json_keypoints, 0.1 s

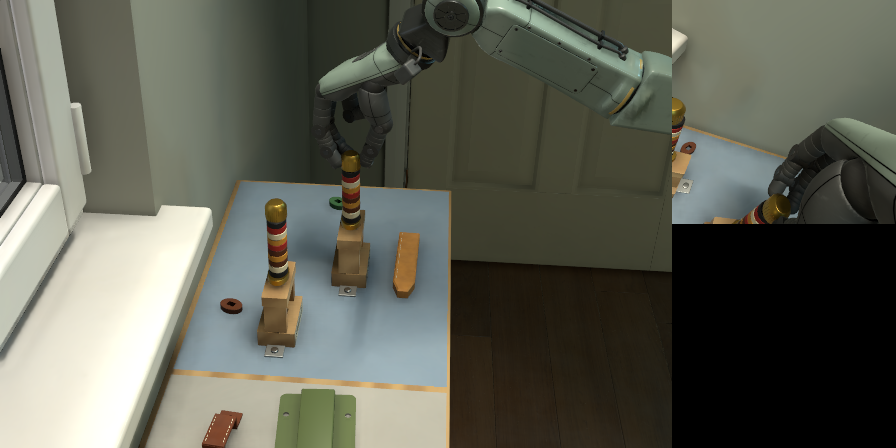R 511 117 185, 0 0 -100, 100 -7 0, 12, tips 13 40 147, 32 73 149, 8 69 148, -13 51 68. Camera 33 1152 813, 37 -76 -54, -90 -43 0
{"arm": {"points": [510.9, 117.0, 304.6, 494.7, 118.3, 184.6, 526.7, 116.1, 184.6], "thumb": [12.9, 40.1, 146.8], "index": [31.8, 73.2, 149.1], "middle": [7.6, 69.2, 148.0], "ring": [-13.4, 51.1, 67.7]}}

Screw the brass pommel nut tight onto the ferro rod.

{"arm": {"points": [511.5, 118.3, 305.5, 501.4, 119.0, 185.5, 521.3, 117.8, 185.5], "thumb": [11.9, 39.1, 146.8], "index": [31.8, 72.2, 149.1], "middle": [7.6, 71.2, 149.0], "ring": [-13.4, 50.1, 68.7]}}
